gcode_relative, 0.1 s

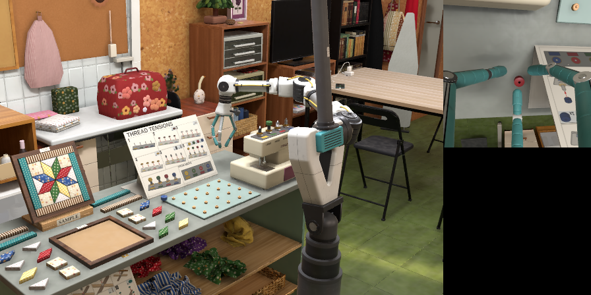R 746 -244 889, 1 11 -99, 47 88 10, 37, tips 0 -25 199, 22 12 199, -21 13 199. Base. Camera -963 1561 1717, 65 -69 -32, -72 -69 1

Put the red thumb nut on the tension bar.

G91 G1 X7.9 Y1.1 Z-6.4 A0.1 B-0.6 C3.6 S36.9
